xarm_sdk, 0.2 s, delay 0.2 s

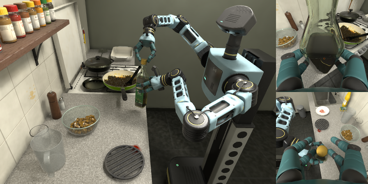R 489 -21 364, 16 71 -69, 98 -21 2, 44, tips 19 -30 131, 19 30 131, -19 23 130, -19 -23 130. L 487 -26 196, 76 -43 -49, -50 -87 -1, 54, tips 18 35 130, 19 -35 131, -19 -35 131, -19 35 131. Camera 546 878 713, -3 -85 -53, -100 1 4
right.set_servo_cartesian([488.8, -21.3, 364.3, 178.6, -46.6, 79.2])
right.set_gripper_position(334)
right.move_thumb(18.6, -30.1, 131.2)
right.move_index(18.6, 29.9, 131.2)
right.move_middle(-18.6, 23.0, 129.9)
right.move_ring(-18.6, -23.1, 129.9)
left.set_servo_cartesian([486.8, -26.4, 195.8, -178.4, -60.4, -31.2])
left.set_gripper_position(409)
left.move_thumb(18.5, 34.9, 130.5)
left.move_index(18.6, -35.0, 131.1)
left.move_middle(-18.6, -34.8, 131.1)
left.move_ring(-18.6, 35.5, 130.7)

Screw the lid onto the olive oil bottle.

right.set_servo_cartesian([486.5, -21.3, 357.7, 178.8, -13.5, 104.4])
right.move_index(18.6, 30.2, 131.1)
right.move_middle(-18.6, 29.6, 131.3)
right.move_ring(-18.6, -29.2, 131.4)
left.set_servo_cartesian([485.9, -25.5, 198.1, -179.7, -60.6, -30.1])
left.set_gripper_position(297)
left.move_thumb(18.6, 1.8, 120.4)
left.move_index(18.6, 14.9, 106.2)
left.move_middle(-18.6, 15.2, 106.1)
left.move_ring(-18.6, -14.4, 108.0)
